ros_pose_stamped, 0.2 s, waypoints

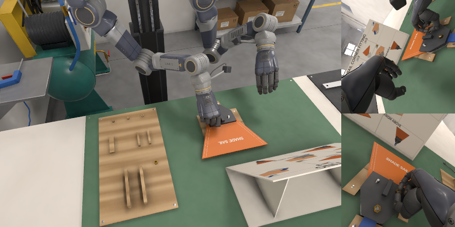R 448 172 10, -1 14 -99, 100 1 -1, 0, tips 18 36 106, 18 60 106, 6 43 67, -10 40 59, -21 40 54. L 400 377 96, 33 18 -93, -83 52 -20, 30, tips 15 -24 125, 21 -69 126, 4 -69 125, -12 -70 122, -27 -72 109. Base. Camera 909 -79 699, -61 11 -78, 22 98 -3
right_pose: {position: {x: 0.4479, y: 0.1716, z: 0.0104}, orientation: {x: -0.700, y: -0.710, z: -0.049, w: 0.053}}
right_gripper: {position: 0.0001}
right_thumb: {thumb_x: 0.0177, thumb_y: 0.0364, thumb_z: 0.1056}
right_index: {index_x: 0.0184, index_y: 0.0598, index_z: 0.1064}
right_middle: {middle_x: 0.0065, middle_y: 0.0431, middle_z: 0.0666}
right_ring: {ring_x: -0.0098, ring_y: 0.0403, ring_z: 0.0594}
right_little: {little_x: -0.0214, little_y: 0.0399, little_z: 0.0540}
left_pose: {position: {x: 0.3995, y: 0.3774, z: 0.0961}, orientation: {x: -0.489, y: 0.850, z: -0.007, w: 0.193}}
left_gripper: {position: 0.0301}
left_thumb: {thumb_x: 0.0146, thumb_y: -0.0241, thumb_z: 0.1248}
left_index: {index_x: 0.0210, index_y: -0.0692, index_z: 0.1259}
left_middle: {middle_x: 0.0041, middle_y: -0.0694, middle_z: 0.1254}
left_ring: {ring_x: -0.0124, ring_y: -0.0699, ring_z: 0.1217}
left_little: {little_x: -0.0271, little_y: -0.0723, little_z: 0.1092}
base: {forward: 0.0000, left: 0.0000, turn_left: 0.000}

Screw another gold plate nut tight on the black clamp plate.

right_pose: {position: {x: 0.4472, y: 0.1714, z: 0.0117}, orientation: {x: -0.824, y: -0.562, z: -0.041, w: 0.060}}
right_gripper: {position: 0.0000}
right_thumb: {thumb_x: 0.0186, thumb_y: 0.0431, thumb_z: 0.1032}
right_index: {index_x: 0.0194, index_y: 0.0548, index_z: 0.1044}
right_middle: {middle_x: 0.0065, middle_y: 0.0431, middle_z: 0.0645}
right_ring: {ring_x: -0.0098, ring_y: 0.0412, ring_z: 0.0570}
right_little: {little_x: -0.0210, little_y: 0.0400, little_z: 0.0533}
left_pose: {position: {x: 0.3999, y: 0.3773, z: 0.0959}, orientation: {x: -0.489, y: 0.851, z: -0.006, w: 0.193}}
left_gripper: {position: 0.0298}
left_thumb: {thumb_x: 0.0148, thumb_y: -0.0240, thumb_z: 0.1248}
left_index: {index_x: 0.0210, index_y: -0.0690, index_z: 0.1258}
left_middle: {middle_x: 0.0041, middle_y: -0.0691, middle_z: 0.1256}
left_ring: {ring_x: -0.0125, ring_y: -0.0699, ring_z: 0.1217}
left_little: {little_x: -0.0271, little_y: -0.0722, little_z: 0.1092}
